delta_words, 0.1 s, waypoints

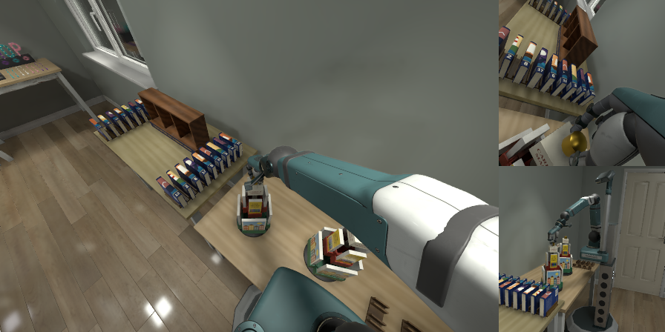R 22 492 347, 0 100 0, -37 0 93, 8, tips 7 30 124, 24 62 125, 6 45 69. Base. Head 37 50. Camera 873, 0 77 64, 100 0 0

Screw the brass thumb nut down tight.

R up 1 tipaway 1 close 8t504504499i498496499m500500499 B500500500 E499500
